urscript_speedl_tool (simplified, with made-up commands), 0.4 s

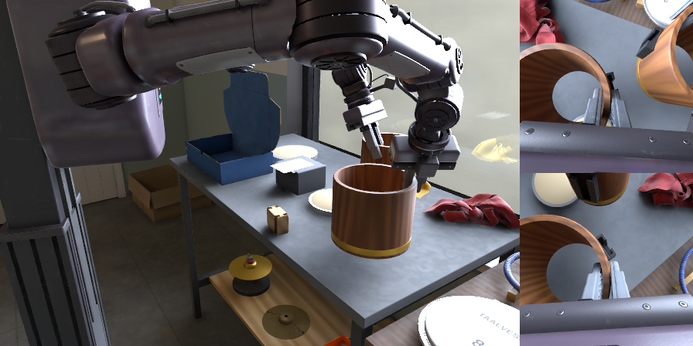R 299 330 739, 5 89 46, 100 -1 -10, 11. L 278 318 910, 32 89 -32, -70 -1 -72, 11. Base. Camera 507, -1 37 93, 100 3 0

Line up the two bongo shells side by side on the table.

right: speedl(in_tool([-0.015, -0.054, 0.074, 0.43, 0.00, -0.81]), a=5)
right: rq_move(255)
left: speedl(in_tool([0.016, 0.064, 0.153, -0.22, 0.00, 0.42]), a=5)
left: rq_move(255)
set_base([0.000, 0.000, 0.000])
